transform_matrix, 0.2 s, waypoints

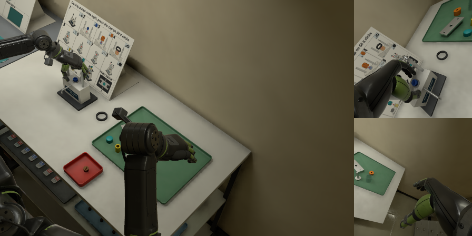R 418 -324 1227, 0 0 -100, 100 0 0, 96, tips 15 -12 123, 21 106 124, 4 106 125, -13 107 122, -28 104 102. L 546 402 914, 0 0 -100, -90 44 0, 44, tips 15 -17 125, 24 -76 125, 6 -77 125, -10 -41 62, -22 -40 56. Base. Camera 9 -709 2017, 50 46 -74, 75 -65 11
right matrix: 0.001 1.000 -0.002 0.418 1.000 -0.001 0.001 -0.324 0.001 -0.002 -1.000 1.227; gripper: 0.096; thumb: 0.015 -0.012 0.123; index: 0.021 0.106 0.124; middle: 0.004 0.106 0.125; ring: -0.013 0.107 0.122; little: -0.028 0.104 0.102
left matrix: -0.442 -0.897 0.004 0.546 -0.897 0.442 0.001 0.402 -0.003 -0.004 -1.000 0.914; gripper: 0.044; thumb: 0.015 -0.017 0.125; index: 0.024 -0.076 0.125; middle: 0.006 -0.077 0.125; ring: -0.010 -0.041 0.062; little: -0.022 -0.040 0.056
base: 0.000 0.000 0.000

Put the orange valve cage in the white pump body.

right matrix: 0.001 1.000 0.000 0.418 1.000 -0.001 0.001 -0.324 0.001 0.000 -1.000 1.228
left matrix: -0.446 -0.895 0.002 0.546 -0.895 0.446 -0.003 0.402 0.001 -0.003 -1.000 0.918; index: 0.024 -0.077 0.125; ring: -0.010 -0.040 0.066; little: -0.021 -0.040 0.059
